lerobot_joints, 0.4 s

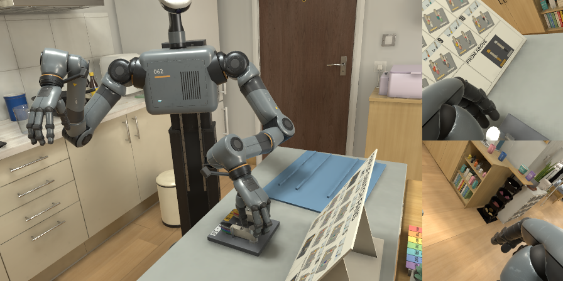R joints 19 38 9 138 41 -115 29, 480 -301 325, 0 1 -100, 100 0 0, 96, tips 17 -13 122, 29 106 123, 6 107 125, -18 107 121. L joints 18 35 -34 103 3 -89 78, 581 251 64, 1 0 -100, -78 -63 -1, 40, tips 17 -18 124, 26 -75 124, 6 -75 125, -13 -40 65. Torso joints 707. Base. Camera 1338 241 596, -93 -10 -34, -8 99 -7
{"right_j1.pos": 19.2, "right_j2.pos": 38.4, "right_j3.pos": 8.7, "right_j4.pos": 137.5, "right_j5.pos": 40.9, "right_j6.pos": -114.5, "right_j7.pos": 28.7, "right_grip.pos": 100, "right_thumb_x.pos": 16.9, "right_thumb_y.pos": -12.7, "right_thumb_z.pos": 121.9, "right_index_x.pos": 29.1, "right_index_y.pos": 106.0, "right_index_z.pos": 123.5, "right_middle_x.pos": 5.6, "right_middle_y.pos": 107.0, "right_middle_z.pos": 124.6, "right_ring_x.pos": -18.0, "right_ring_y.pos": 106.8, "right_ring_z.pos": 121.1, "left_j1.pos": 18.4, "left_j2.pos": 34.7, "left_j3.pos": -34.2, "left_j4.pos": 102.9, "left_j5.pos": 2.5, "left_j6.pos": -89.0, "left_j7.pos": 78.1, "left_grip.pos": 42, "left_thumb_x.pos": 16.8, "left_thumb_y.pos": -18.4, "left_thumb_z.pos": 123.8, "left_index_x.pos": 26.1, "left_index_y.pos": -74.6, "left_index_z.pos": 124.4, "left_middle_x.pos": 5.6, "left_middle_y.pos": -75.3, "left_middle_z.pos": 124.6, "left_ring_x.pos": -13.1, "left_ring_y.pos": -40.3, "left_ring_z.pos": 65.1, "t1.pos": 706.8, "forward.pos": 0.0, "left.pos": 0.0, "turn_left.pos": 0.0}

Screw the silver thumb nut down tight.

{"right_j1.pos": 19.2, "right_j2.pos": 38.4, "right_j3.pos": 8.7, "right_j4.pos": 137.5, "right_j5.pos": 40.9, "right_j6.pos": -114.5, "right_j7.pos": 28.7, "right_grip.pos": 100, "right_thumb_x.pos": 16.8, "right_thumb_y.pos": -12.7, "right_thumb_z.pos": 121.9, "right_index_x.pos": 29.1, "right_index_y.pos": 105.9, "right_index_z.pos": 123.5, "right_middle_x.pos": 5.6, "right_middle_y.pos": 107.0, "right_middle_z.pos": 124.6, "right_ring_x.pos": -18.0, "right_ring_y.pos": 106.8, "right_ring_z.pos": 121.1, "left_j1.pos": 18.4, "left_j2.pos": 34.8, "left_j3.pos": -34.1, "left_j4.pos": 103.3, "left_j5.pos": 2.5, "left_j6.pos": -89.3, "left_j7.pos": 78.0, "left_grip.pos": 42, "left_thumb_x.pos": 16.9, "left_thumb_y.pos": -18.6, "left_thumb_z.pos": 123.9, "left_index_x.pos": 26.3, "left_index_y.pos": -75.3, "left_index_z.pos": 124.8, "left_middle_x.pos": 5.6, "left_middle_y.pos": -75.2, "left_middle_z.pos": 124.6, "left_ring_x.pos": -13.2, "left_ring_y.pos": -40.6, "left_ring_z.pos": 66.9, "t1.pos": 706.8, "forward.pos": 0.0, "left.pos": 0.2, "turn_left.pos": 0.0}
